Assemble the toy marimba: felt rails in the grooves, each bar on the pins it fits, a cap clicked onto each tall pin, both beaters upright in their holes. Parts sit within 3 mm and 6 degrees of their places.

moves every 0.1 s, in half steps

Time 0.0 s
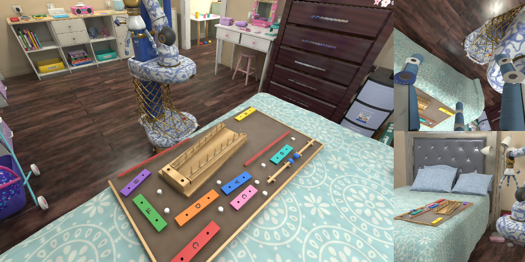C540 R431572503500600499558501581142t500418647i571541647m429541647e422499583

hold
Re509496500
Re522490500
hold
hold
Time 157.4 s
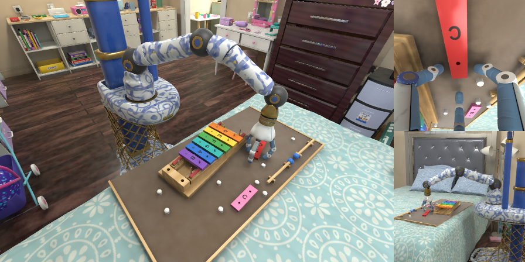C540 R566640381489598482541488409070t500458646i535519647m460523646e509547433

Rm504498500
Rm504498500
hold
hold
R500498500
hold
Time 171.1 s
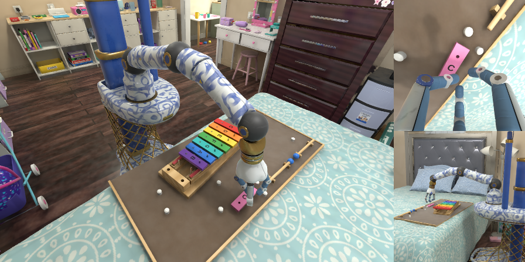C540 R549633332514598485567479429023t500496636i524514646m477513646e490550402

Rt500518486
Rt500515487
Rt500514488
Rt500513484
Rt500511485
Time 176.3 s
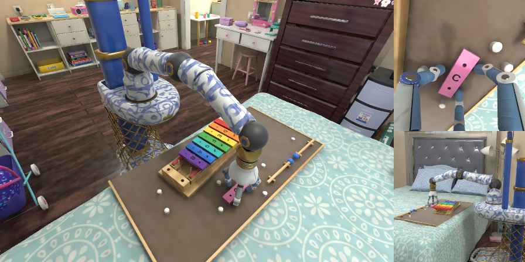C540 R541641340500600500567500426061t500463647i534519647m466519647e491557401

Rm513494499
Rt500505500m508496499
Rt500507499i497498500m504496499
Rt500510498i496497500m498496499
Rt500512497i495496499m493496499
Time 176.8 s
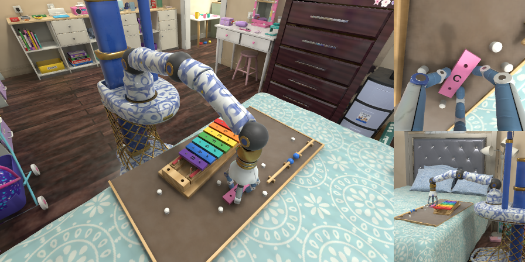C540 R541641340500600500567500426045t500474648i530518647m475517647e491557401

Rt500513496i495495499m490496499
Rt500513495i496492498m488496499
Rt500512494i497489498m489495500
hold
hold
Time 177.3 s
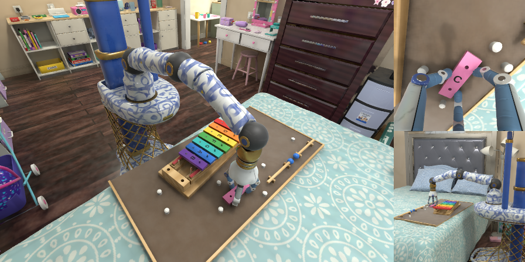C540 R541641340500600500567500426050t500476647i528520647m463518646e491557401

R500484500
R500470500
R500460500
R500464500
R500476500
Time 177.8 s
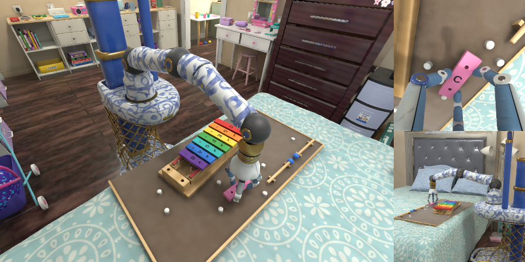C540 R541634340500600500567500426051t500476646i528520647m462517647e491554402

hold
hold
hold
R498484499
R496466501500506500500
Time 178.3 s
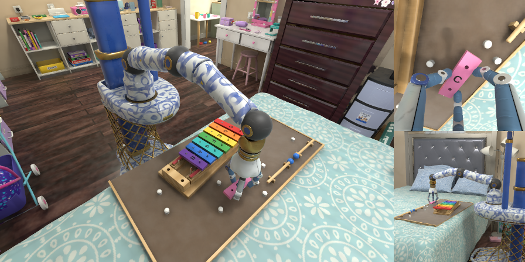C540 R541631340500600500567500425051t500476646i528520647m462517647e490553402

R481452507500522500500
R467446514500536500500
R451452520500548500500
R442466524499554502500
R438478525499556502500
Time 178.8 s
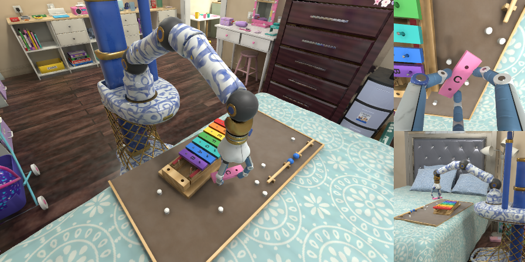C540 R530620344500600499533499406051t500476646i528520647m462517647e486535408

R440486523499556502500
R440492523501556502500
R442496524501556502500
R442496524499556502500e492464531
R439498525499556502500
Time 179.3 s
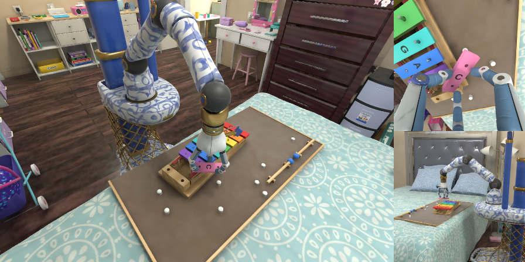C540 R514618350499600499482499402044t500483644i527513646m460515646e481521416

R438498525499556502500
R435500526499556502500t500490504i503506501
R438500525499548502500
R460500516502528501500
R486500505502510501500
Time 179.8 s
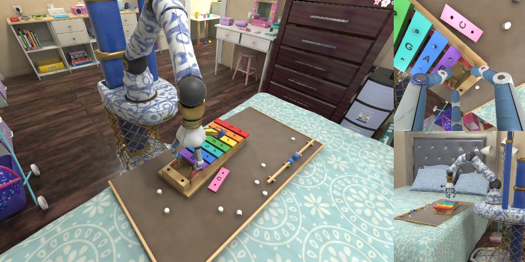C540 R501619356499600499447498415050t500476646i528516646m460513646e477514422

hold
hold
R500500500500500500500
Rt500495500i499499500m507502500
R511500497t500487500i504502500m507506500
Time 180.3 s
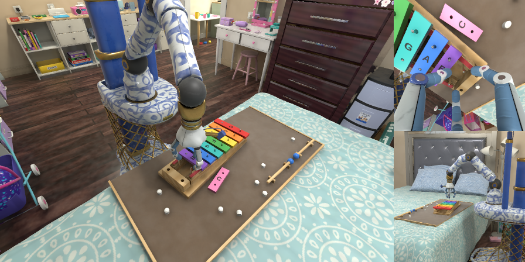C540 R501619356499600499446499416051t500474647i529517646m461513646e478514422

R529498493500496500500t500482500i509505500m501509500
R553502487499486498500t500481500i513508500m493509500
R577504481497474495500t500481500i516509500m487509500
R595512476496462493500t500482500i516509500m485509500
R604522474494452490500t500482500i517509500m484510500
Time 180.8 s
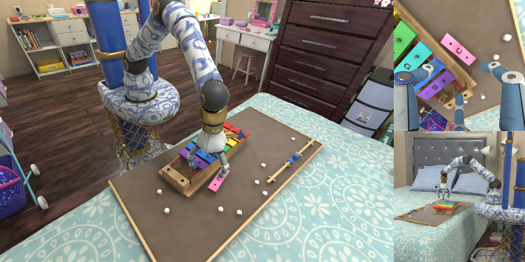C540 R519620351502600497465498406096t500443647i548528647m452527647e483521418

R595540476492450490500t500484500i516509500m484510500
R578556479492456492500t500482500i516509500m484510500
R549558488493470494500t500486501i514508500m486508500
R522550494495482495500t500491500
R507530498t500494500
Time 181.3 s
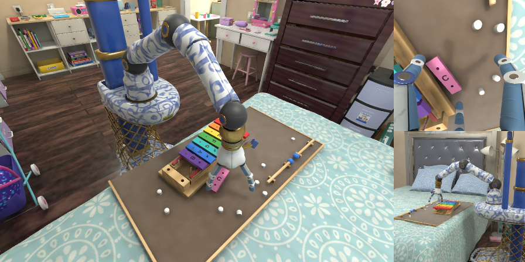C540 R534633347508600494494495400142t500421647i570540647m431540647e489533412

R500512500t500496499i501501500
Rt500499500
Rt500501500
Rt500501500
R500510500
R501522502498498499500
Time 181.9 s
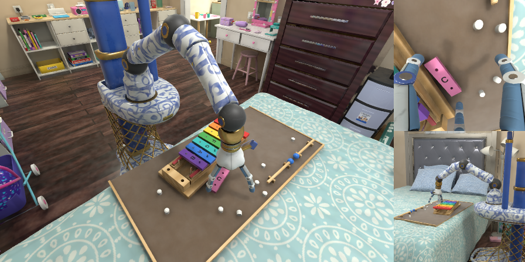C540 R534635347509599494494494400142t500419647i570541647m430540647e489534411

R501528502
R499526502
R500516500
R500506500
hold
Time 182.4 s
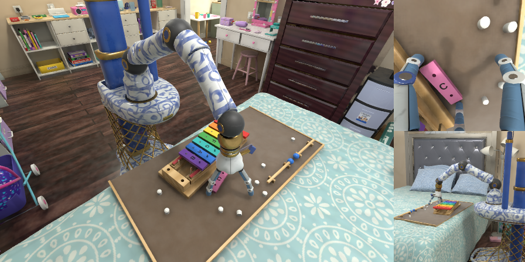C540 R534640348509599493495494400142t500419647i570541647m430540647e490536410

hold
Rt500502500m502499500
Rt500500499
Rt500500499m502499500
Rt500501500m503498500
Rt500503500m503498500
Rm503498500
Rt500503500m504498500
Rt500504500m504498500
Rt500504501m504498500
Rt500505500m504498499
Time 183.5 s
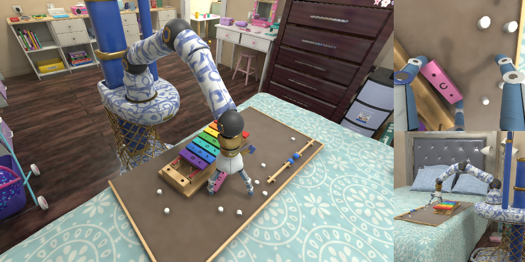C540 R534640347509599493495494400134t500426647i570541647m440535647e490536410

Rt500505500
Rt500503499m504497499
Rt500503499m504495500
R500500500t500504500m506493501
R500502500t500507501m506492502
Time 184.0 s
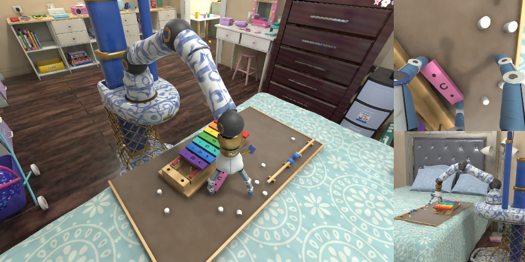C540 R534640347509599493495494400132t500428645i570541647m442535646e490536410

Rt500511501m506490502
R500502500t500513502m506489503
hold
hold
Rt500512501m509494501
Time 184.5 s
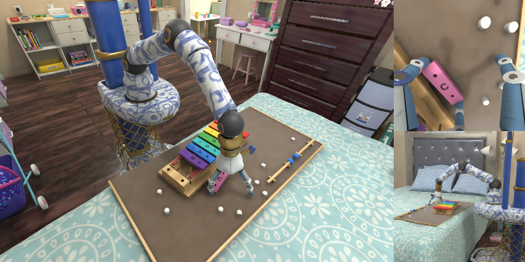C540 R534640348509599493495494400131t500431646i570541647m440535647e490536410

Rt500515502
hold
Rt500512501m508490501
Rm508488501
hold
hold
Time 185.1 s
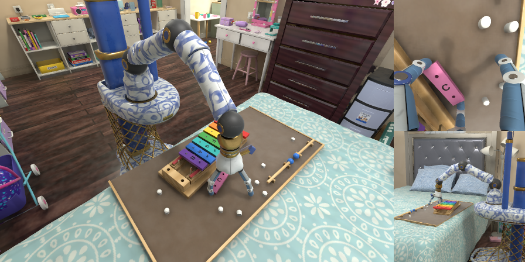C540 R534640348509599494495494400130t500434647i570541647m440539645e490536410

hold
hold
R500486500
R500470500
R500460500
R500462500
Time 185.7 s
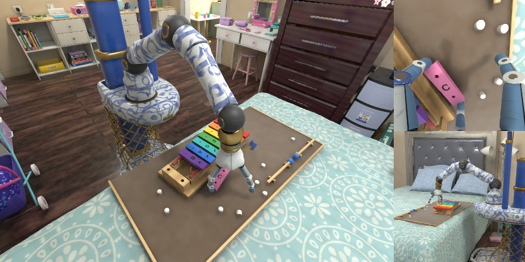C540 R534635348509599493495494400130t500434647i570541647m439539645e489533411

R500476500
hold
hold
hold
R498484499500504500500
R496466501502508501500
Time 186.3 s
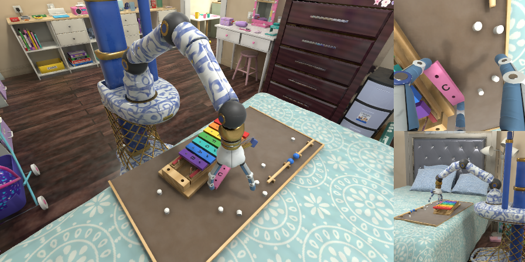C540 R534632348509599493495494400130t500434647i570541647m439539645e488532412

R487454503502522501500
R477452502504538501500
R468460504504548501500
R462470502504550501500
R458478503504550501500
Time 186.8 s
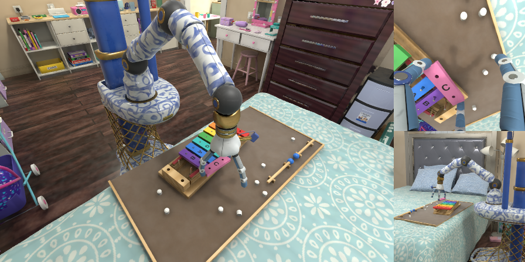C540 R528621348507600493466496406130t500434647i570541647m439539645e486525417

R458484503504550501500
R458488503504548501500
R460494504503548503500
R460496504501550502500
R460498504501550502500
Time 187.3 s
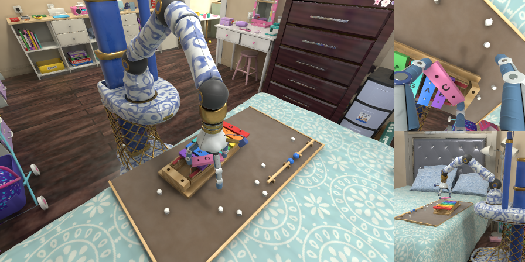C540 R516618349504600493425498434130t500434647i570541647m439539645e484520420

R457498505501548502500
R458498503502548501500
R460498504502548501500
R458500503501550502500
R455500505501550502500
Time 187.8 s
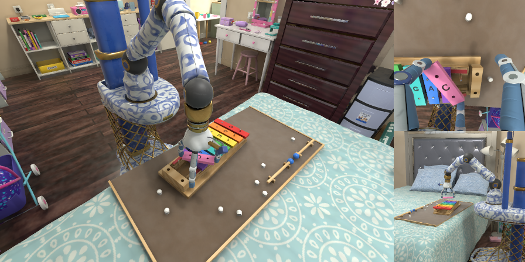C540 R505618350500600494403499474130t500434647i570541647m439539645e484518423

R451500506499548502500
R449500505499548502500
R449500505499544502500
R458506503499534502500
R470512502499522502500
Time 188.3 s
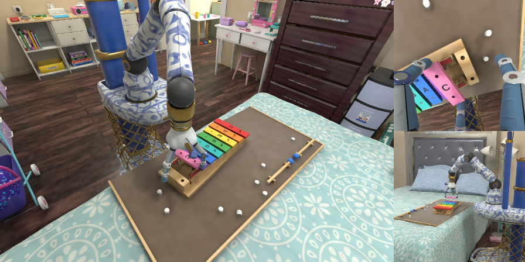C540 R492618351497600494401498514130t500434647i570541647m439539645e483516425

R485512502
hold
hold
R500498500
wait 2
R499502498
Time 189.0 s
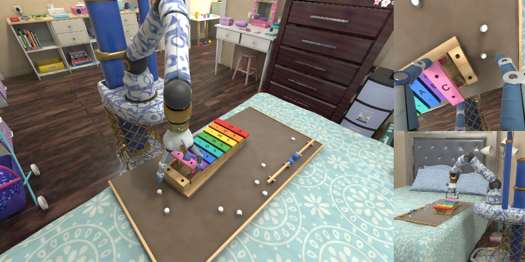C540 R490620351496600494402498518130t500434647i570541647m439539645e483516425

R499506498
R499510498500502500500
R498510499
R500510500
R500512500
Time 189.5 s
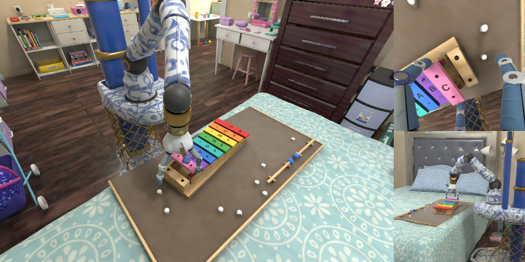C540 R490623351496600494402497519130t500434647i570541647m439539645e483517424

R500512500
R500510500
R500510500
R500512500
R500512500
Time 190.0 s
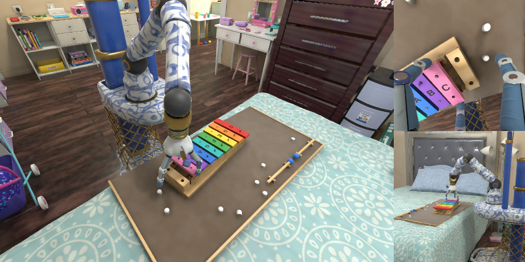C540 R490626351496600494402497519130t500434647i570541647m439539645e484519423

R500510500
R500508500
hold
hold
hold
Rt500500502m499501502
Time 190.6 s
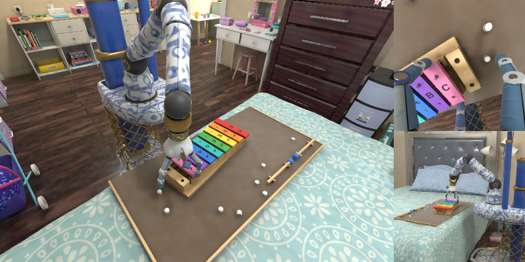C540 R490627351496600494402498519130t500434647i570541647m439539645e485519422

Rt500506503m501499503
Rt500511504m504498504
Rt500511504m502498503
R498500501t500507503m499499502
Rt500501501m495500500
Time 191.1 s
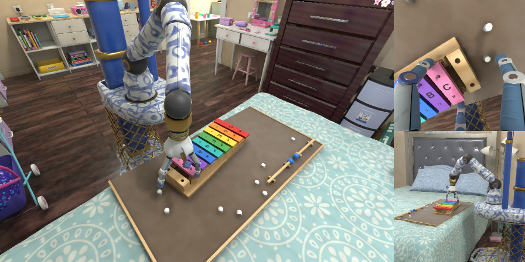C540 R490627351497600494402498519131t500437651i570541647m436542648e485519422

R498502501
Rt500480493m496502496
Rt500476491m499502498
Rt500477491m500501499
Rt500495498m499499500
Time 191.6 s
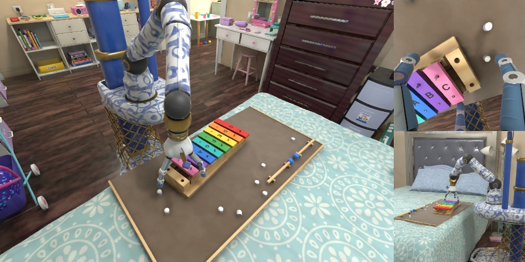C540 R490627351496600494402498519142t500412642i570541647m432543646e485519422

Rt500505503m499498501
R500496500t500508504
R500484500t500505503
R500470500m500499500
R500462500
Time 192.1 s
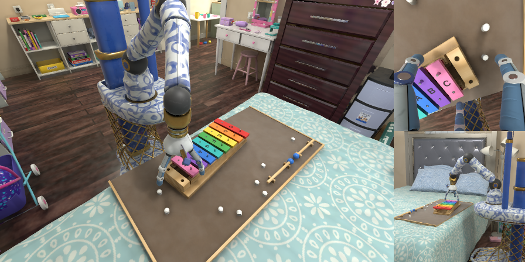C540 R490623351496600494402498519142t500420647i570541647m431541646e484518423

R500464500
R500478500m499500500
hold
hold
hold
R496500484t500506500i496497500m505496500
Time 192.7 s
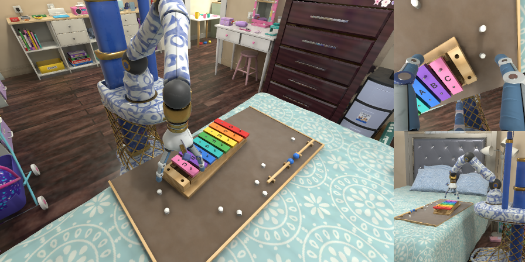C540 R490619351496600494402498519142t500420647i570541647m430541646e483516425

R490500466t500511500i491495500m510494500
R484502442502500499500t500511500i491495500m511494500
R479506424505500497500t500509500i491495499m510494500
R475518408505502495500t500506500i491495499m510494500
R472530404503502495500t500505500i491495500m510494500
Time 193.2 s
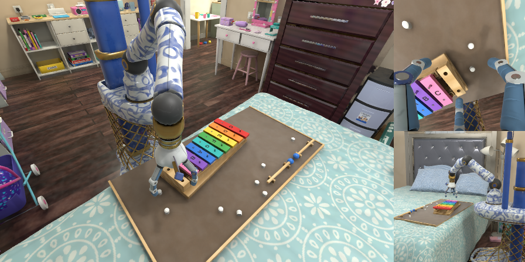C540 R486621335497600497402498519114t500434647i557533647m445532647e481525411

R476546419503500495500t500505500i490494500m510494500
R482558442503500497500t500506500i489494500m510494500
R492556467t500507500i490494500m511494500
R497542487499502498500t500508500i490494500m511494500
R501522498t500509500i490494500m510494500
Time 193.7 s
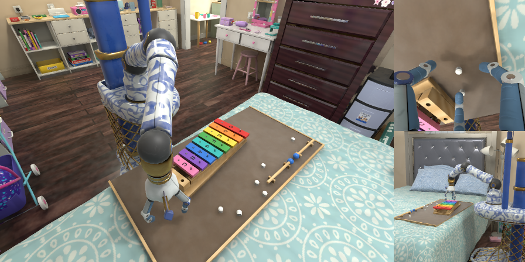C540 R482634322500600500402499520085t500444647i542525647m460523647e477540397

Rt500509500i490494500m510494500
Rt500508500i490494500m510494500
Rt500510500i489494500m511494500
Rt500512500i489494500m511494500
Rt500512500i489494500m505497500
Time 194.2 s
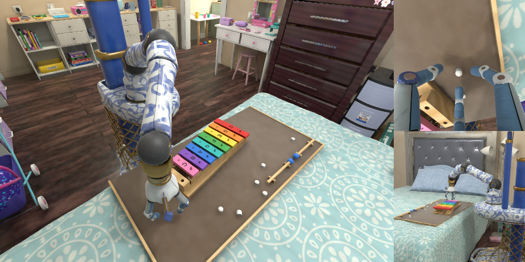C540 R482635322500600500402500520052t500459647i527516647m475514647e477540397

Rt500513500i495497500m505497500
Rt500513500i495497500
Rt500503499i496498499m504498499
Rt500510496i485491493m515491493
R500504500t500505500i499499500m501500500
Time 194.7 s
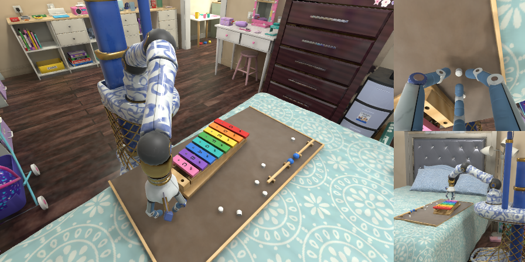C540 R482635322500600500402500520028t500473646i517510645m483510645e477540397

R499516502499498502500t500510497i492495496m508495496
R501526502t500497502i507504503m493504503
R501528502t500499501
R499522502
R498512499
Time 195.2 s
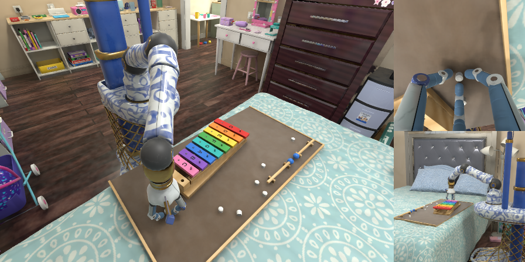C540 R482640322499600500402499519026t500477646i518510646m482510646e478543396

R500504500
hold
hold
Rt500504500i496498500m504498500
Rt500510500i491495500m508495500
Rt500508497i489494495m510494495
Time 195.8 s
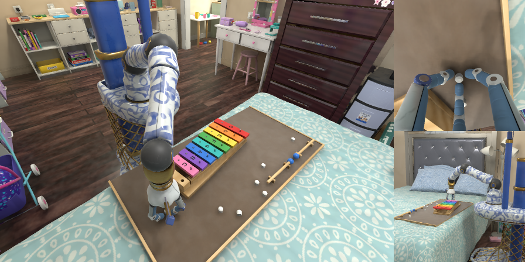C540 R482641322499600499402499519025t500480646i518510646m482510646e478543396

Rt500518491i478487486m523487486
Rt500525484i470483476m530483476
Rt500524486i473485480m528484479
Rm527485480
Rt500522487
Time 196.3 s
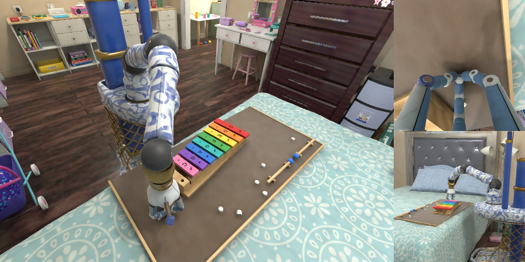C540 R482641322499600499402499519009t500488644i511506644m489506644e478543396

hold
R500498500i473484480
hold
hold
hold
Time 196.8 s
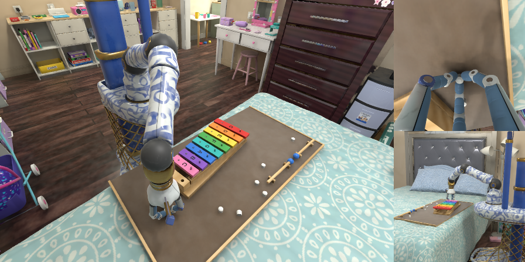C540 R482641322499600499402499519009t500488645i511506644m489506644e478543396

R500484500
R501464502500498500500
R504440507500494500500e505468522
R512424518500490500500
R526420542502484501500
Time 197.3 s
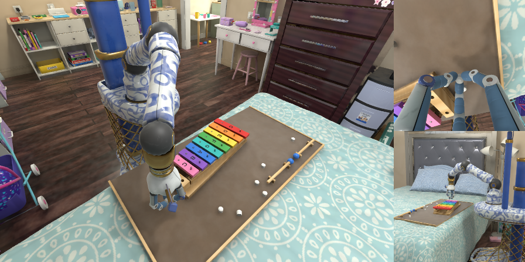C540 R484627325499600499401500514009t500488645i511506644m489506644e478537400

R540430567502480501500
R553456587502480501500
R557480596502480501500
R555494589502482501500
R548500577502486499500
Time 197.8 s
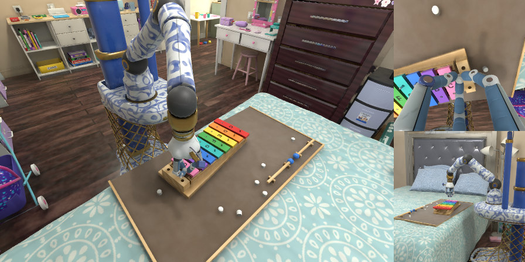C540 R497619347500600499400500497009t500488645i511506644m489506644e483521418

R535508555502492501500
R520514534502496501500
R509510515
hold
R499500502
hold
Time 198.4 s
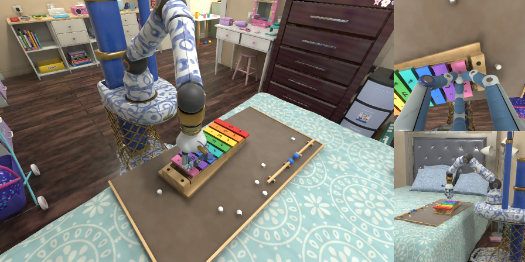C540 R501621353500600500400500494009t500488645i511506644m489506644e484519422

Rt500522486i472486479m526484480
R500504500500498500500
R500510500498498501500
R500512500
R500510500
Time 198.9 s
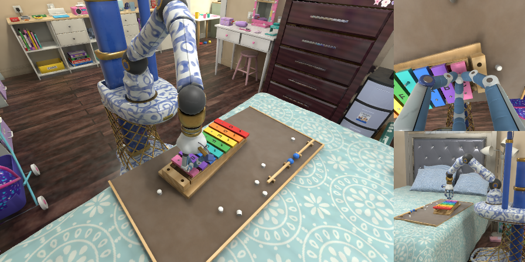C540 R501623353499600499400499493009t500488645i511507644m489506644e485519422

R500510500
R500512500
R498512499
R498512499
R500512500
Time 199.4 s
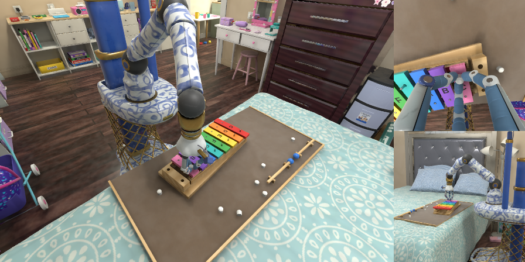C540 R501626353500600499400499493008t500488644i510507644m489505644e485520421

R500514500i474484479
R500516500
hold
Ri473483479m528486479
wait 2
R498502499t500514493i481488488m519490488
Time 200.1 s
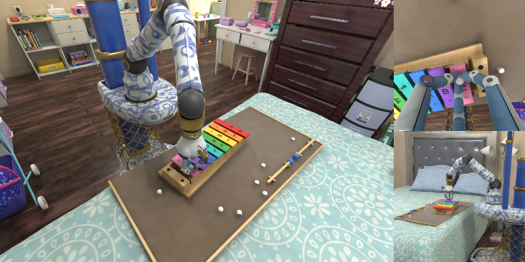C540 R501626353500600499400500493008t500489644i510507644m489505644e486521421

R498492499t500503499i495497498m505497498
R500490500t500499500i500501500m499500500
R500492500i501501499m499500499
R500492500t500499499i501501499m499500499
R500488500t500499499i501501499m499501499
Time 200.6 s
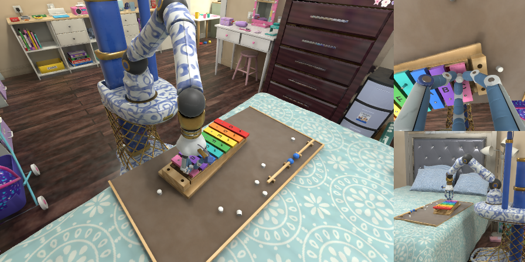C540 R501625353499600499400499493014t500486645i513508645m486506645e485520422

R500480500t500497499i502501500m498502500
R498476499
R487476494t500496501i504502501m497503501
R473480485500502500500t500496502i504502502m497503502
R448490472500510500500t500496502i504502501m497503501
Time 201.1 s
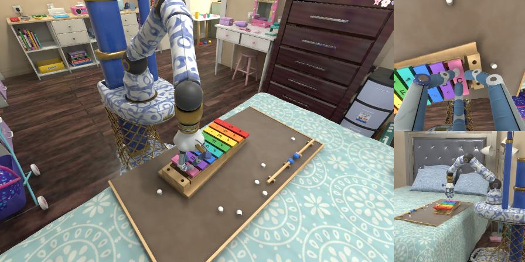C540 R498619352499600499400499494022t500481645i516510645m483509645e483518422

R425498461501516498500t500497501i503501501m497502501
R409510453502522499500t500498501m498502501
R406524450502526501500t500498501i502500501
R426552460500524500500
R449570474500520500500
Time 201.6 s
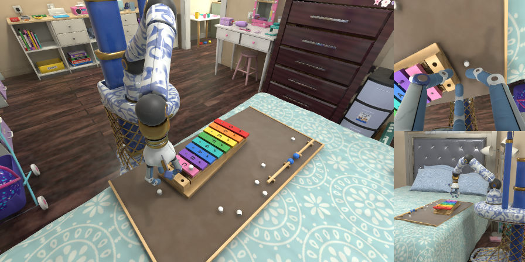C540 R477624340500600500401500513029t500477647i520511647m480511647e477522411

R474566487500514500500
R491548495
R498524499498502499500
hold
hold
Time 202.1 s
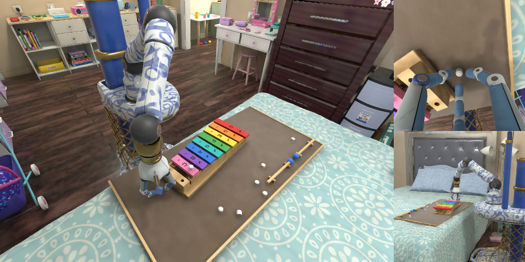C540 R473635339500600500402500519030t500477647i520511647m480511647e477527406

hold
hold
hold
R502498501
hold
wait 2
